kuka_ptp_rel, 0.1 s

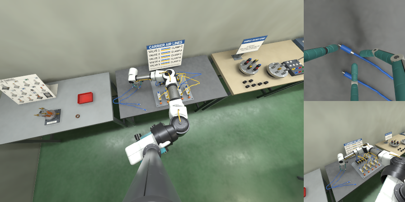R joints 80 29 -106 82 82 -70 -56, 640 -163 37, 1 -4 -100, -37 93 -4, 45, tips 0 -47 200, 17 10 199, -17 10 200. Torso joints 501. Base. Head -28 69. Camera 28 -33 1140, 32 -16 -93, -46 -89 0

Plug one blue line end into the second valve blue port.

PTP_REL {A1 0.01, A2 -0.01, A3 -0.04, A4 -0.09, A5 0.04, A6 0.05, A7 -0.08}
GRIP(45.1)
